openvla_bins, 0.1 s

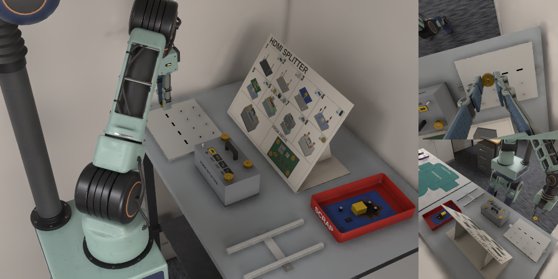R -134 -118 1649, 0 76 65, -46 -58 67, 25. Base. Camera 1970, 0 -77 -64

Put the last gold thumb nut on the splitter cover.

140 137 117 128 128 128 35 128 128 128
